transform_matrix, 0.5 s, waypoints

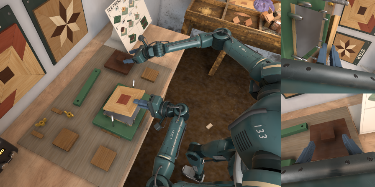R 724 -289 103, 82 3 -57, 4 -100 0, 75. L 540 -3 140, 95 1 -31, 31 0 95, 10. Base. Camera 381 409 848, 19 -54 -82, -91 -41 6
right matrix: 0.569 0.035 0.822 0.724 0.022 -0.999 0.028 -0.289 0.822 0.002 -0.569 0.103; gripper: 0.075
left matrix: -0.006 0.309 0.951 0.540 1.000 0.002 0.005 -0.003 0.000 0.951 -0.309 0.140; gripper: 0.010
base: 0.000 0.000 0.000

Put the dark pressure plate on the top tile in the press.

right matrix: 0.570 0.019 0.821 0.759 0.012 -1.000 0.015 -0.287 0.821 0.002 -0.570 0.079
left matrix: 0.002 0.313 0.950 0.541 1.000 -0.001 -0.002 -0.001 0.001 0.950 -0.313 0.105; gripper: 0.025
